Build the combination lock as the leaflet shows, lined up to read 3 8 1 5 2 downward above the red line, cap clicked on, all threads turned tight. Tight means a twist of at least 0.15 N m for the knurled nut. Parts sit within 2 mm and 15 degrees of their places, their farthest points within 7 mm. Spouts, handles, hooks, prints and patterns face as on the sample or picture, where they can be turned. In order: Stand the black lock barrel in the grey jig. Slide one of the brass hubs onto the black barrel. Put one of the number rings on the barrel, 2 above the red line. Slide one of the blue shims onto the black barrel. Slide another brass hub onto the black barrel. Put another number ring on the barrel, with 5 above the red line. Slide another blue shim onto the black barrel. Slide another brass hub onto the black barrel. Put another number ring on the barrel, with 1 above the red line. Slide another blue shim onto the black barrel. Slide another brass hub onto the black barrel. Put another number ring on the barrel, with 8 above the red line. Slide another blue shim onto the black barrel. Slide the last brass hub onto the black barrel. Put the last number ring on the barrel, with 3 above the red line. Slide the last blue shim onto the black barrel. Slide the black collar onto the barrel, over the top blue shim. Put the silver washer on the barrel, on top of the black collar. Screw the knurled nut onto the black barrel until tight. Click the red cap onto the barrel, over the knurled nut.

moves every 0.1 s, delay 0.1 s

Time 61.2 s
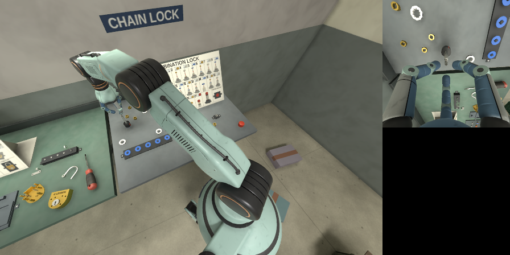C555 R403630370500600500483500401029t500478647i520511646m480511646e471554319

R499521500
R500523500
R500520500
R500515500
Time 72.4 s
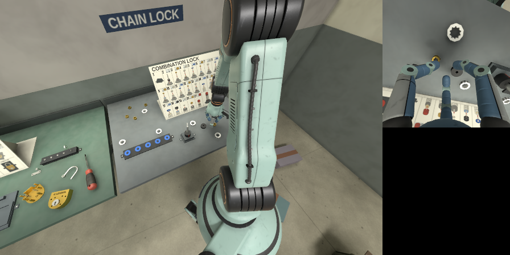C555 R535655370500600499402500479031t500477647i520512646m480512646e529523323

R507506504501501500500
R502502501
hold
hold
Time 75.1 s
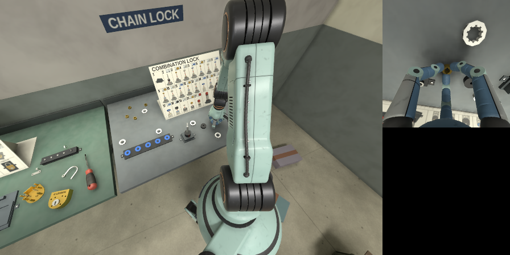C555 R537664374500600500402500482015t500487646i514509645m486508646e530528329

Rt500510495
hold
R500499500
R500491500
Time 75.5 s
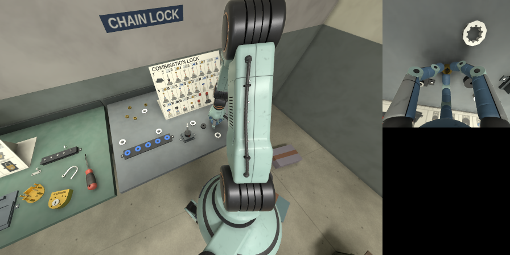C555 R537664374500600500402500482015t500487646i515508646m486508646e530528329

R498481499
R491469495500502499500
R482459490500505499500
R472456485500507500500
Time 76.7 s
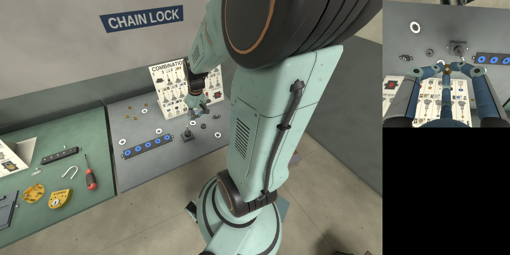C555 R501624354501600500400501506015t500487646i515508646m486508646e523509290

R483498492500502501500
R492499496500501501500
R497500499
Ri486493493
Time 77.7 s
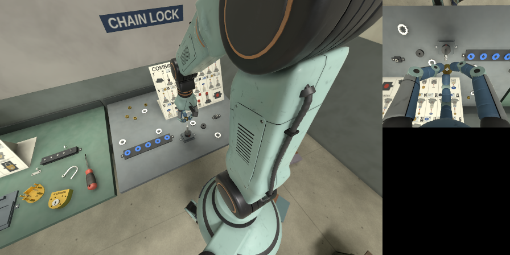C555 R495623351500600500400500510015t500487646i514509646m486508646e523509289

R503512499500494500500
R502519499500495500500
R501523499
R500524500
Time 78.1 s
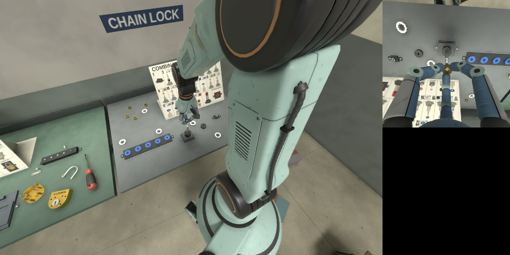C555 R496628351500600500400500504015t500487646i514509646m486508646e522509291

R500521500
R500516500
R500511500
hold
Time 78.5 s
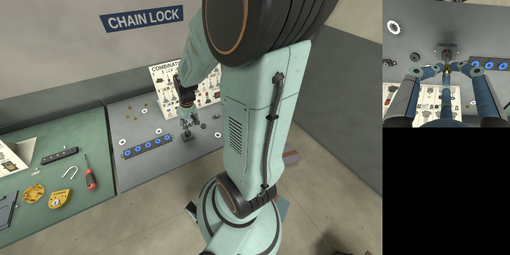C555 R496638351500600500400500503015t500487646i514509646m486508646e518512298

hold
hold
R500506499
R500513500
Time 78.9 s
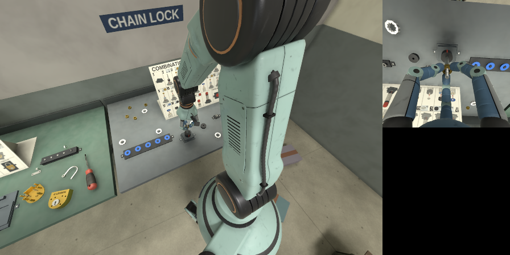C555 R496638351500600500400500503015t500487646i514509646m486508646e518512298

R500517500
R501519500
R501519499
R500518499
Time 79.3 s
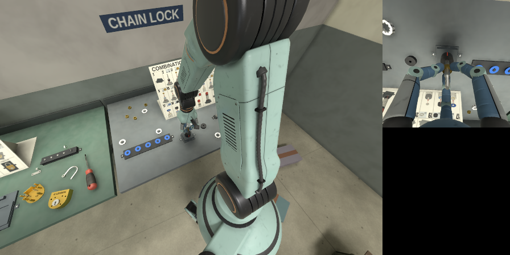C555 R496646351500600500400500504015t500487646i514509646m486508646e515515304

R500514500m515494493
R500510500
R500505500
hold
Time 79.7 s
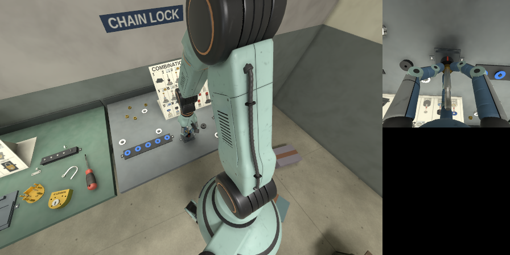C555 R496652351500600500400500504015t500487646i514509646m486509646e514517308

hold
Rt500507497i489495495m511494494
Rt500502499i496498498m504498498
Rt500499500i501500500m499501500
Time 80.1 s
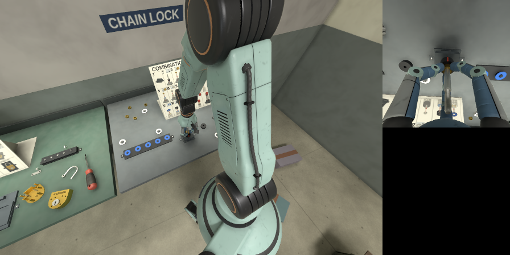C555 R496652351500600500400500504015t500487646i514509646m486509646e514517308

Rt500497500i503501500m498502500
Rt500496500i503502500m497502500
hold
Ri500501500
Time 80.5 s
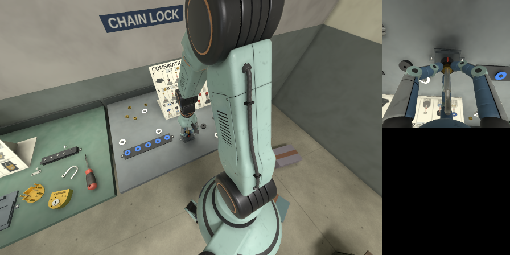C555 R496652351500600500400500504022t500483646i517510646m483511646e514517308

Rt500497500
Ri501500500
Rt500497500
hold
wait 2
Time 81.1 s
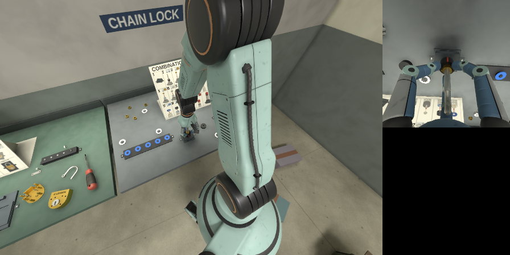C555 R496652351500600500400500504027t500479646i518511646m482511646e514517308

R500491500t500490501i508505501m491504501
R500481500
R500468500m493504500
R500458501
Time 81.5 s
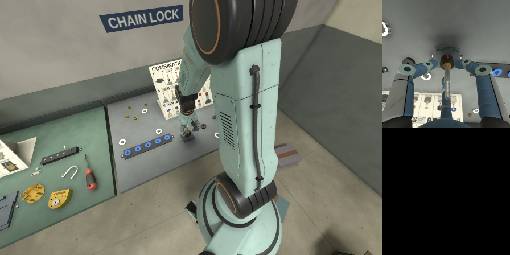C555 R496644351500600500400500503044t500469647i525515647m474515647e517514301

R500456501
R501461500500499500500
R505473501499494500500
R510487503499488500500
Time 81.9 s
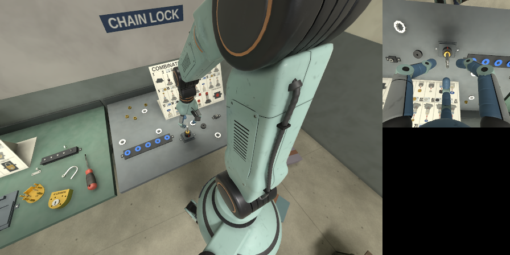C555 R496628351500600501400500501046t500469647i526516647m474515647e521510292

R515503507500480500500
R518516511500473500500
R515528519499468499500
R510537527500466499500
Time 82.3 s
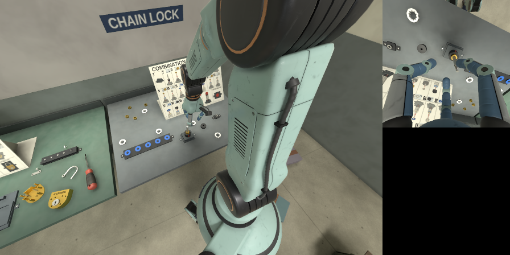C555 R503631355500600500405500468046t500469647i526516647m474515647e522510293

R505543532500467500500
R501543533500469500500
R498539528501474500500
R496531522501480501500
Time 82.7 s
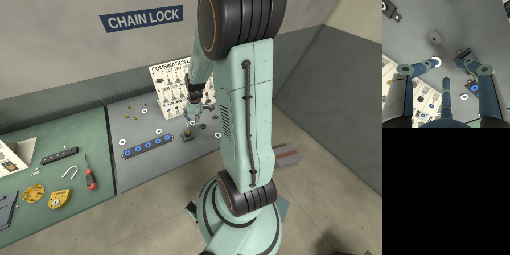C555 R505651369501600499434500425046t500469647i526516647m474516647e517521317

R497522515501487501500
R498515510501492500500
R499507504501496500500
R500502501
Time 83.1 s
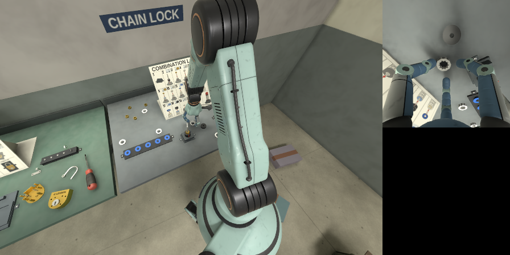C555 R504658374500600500445500416046t500469647i526516647m474516647e515527324

hold
R500500500500500500500
hold
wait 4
R499502501500494500500
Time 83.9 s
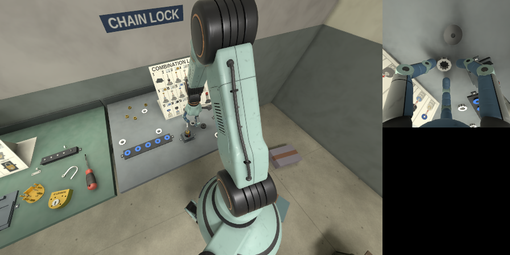C555 R504658375500600500445500416046t500469647i526516647m474516647e515527324

R498505502500488500500
R498509503500487500500
R499511503500487500500
R499511501500492500500
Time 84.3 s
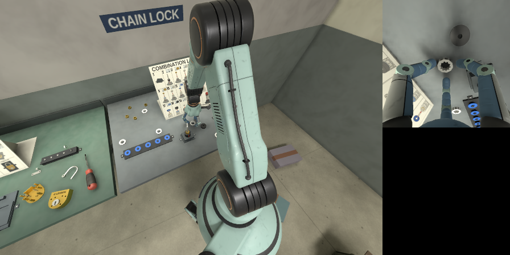C555 R503661375500600500459500409046t500469647i526516647m474516647e514528326

R499508500
R500505500
hold
hold
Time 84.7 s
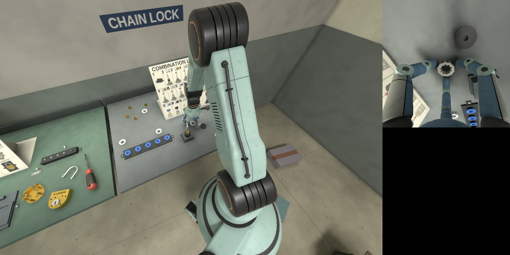C555 R503664376500600500464500407046t500469647i526516647m474516647e513530328

hold
Rt500506500i495497500m504497500
hold
Rt500506500i495497500m504497500
Rt500506500i495497500m504498500
Rt500506500i495497500m504498500
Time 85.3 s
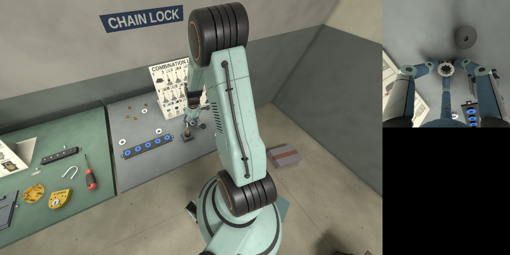C555 R503664376500600500464500407036t500474647i522513647m477513647e513530328

Rt500501499i499499499m502499500
Rt500506497i492495496m508496497
Rt500512495i485491492m515491493
Rt500516493i480488489m520488489
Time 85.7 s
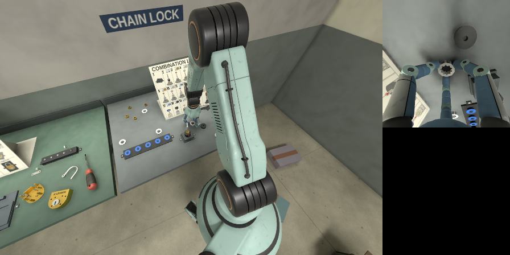C555 R503664376500600500464500407032t500477647i521512647m478512647e513530328

hold
Rm519489490
hold
hold
R500490499
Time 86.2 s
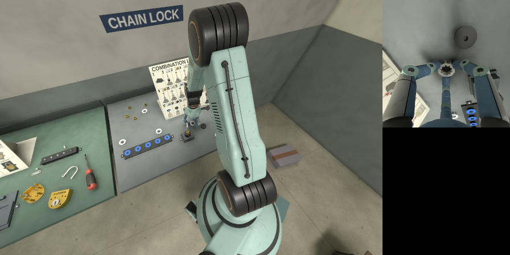C555 R503664376500600500464500407029t500478646i520512646m479511646e513530328

R500477498500499500500
R498463491500498500500
R495454482500496500500
R492449473500495500500
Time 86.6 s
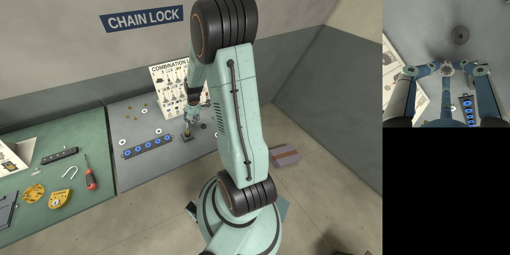C555 R502652373500600500466500406029t500478646i520512646m479511646e516521317

R490449468499494500500
R489454466499493500500
R489464467499493500500
R490478472499494500500
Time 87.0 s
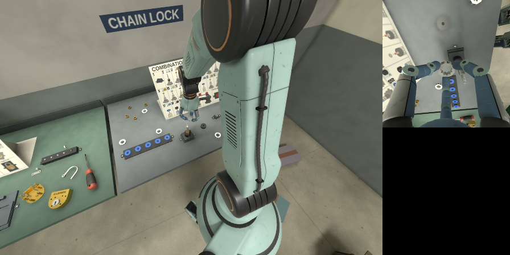C555 R498631359500600501475501403029t500478646i520512646m479511646e520511296

R492492479499496500500
R495512488499498500500
R497526495
R499527499i480490490m519490490
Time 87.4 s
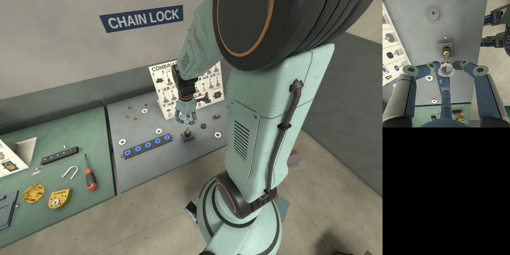C555 R495631351500600500480500402029t500478646i520512646m479511646e520511295

R500519500
R501510500
hold
R500500500
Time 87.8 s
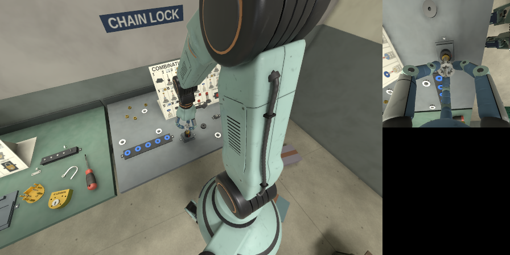C555 R495638351500600500480500402029t500478646i519512646m479512646e518512298

hold
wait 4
R503507501496498507500
R506515502493497514500
R506519504495498513500
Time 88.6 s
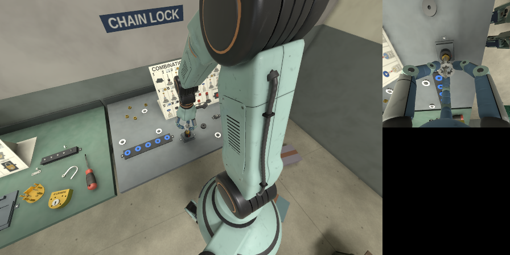C555 R496640351493600496482495402029t500478646i519512646m479512646e519513302

R502515503498499507500
R499507500499499502500
hold
hold
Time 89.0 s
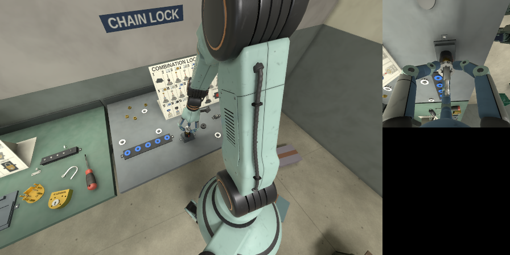C555 R496645352484598492485490402029t500478646i519512646m479512646e519515306

hold
Rm520491490
hold
hold
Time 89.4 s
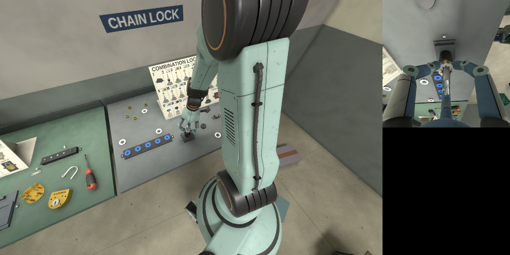C555 R496645352484598492485490402029t500478646i519512646m479512646e519515306

R499502499502500495500
R498504498504500490500
R495504498506500488500
R495505498507499486500
